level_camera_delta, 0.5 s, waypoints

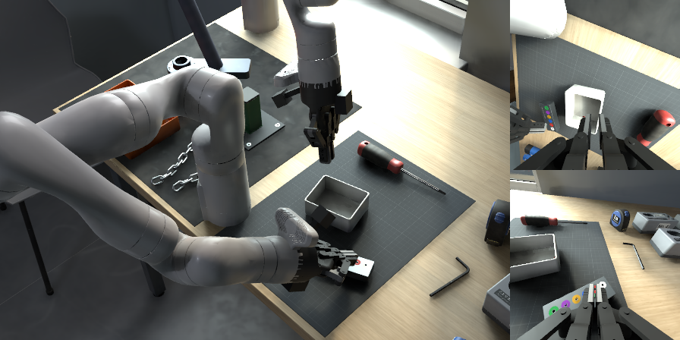R 81 932 703, 71 57 41, 56 -12 -82, 1. L 66 873 916, 6 96 -29, 44 24 87, 11. Camera 981, -6 71 71, 100 8 0

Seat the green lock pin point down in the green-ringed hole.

R485496522463477542499 L500500500
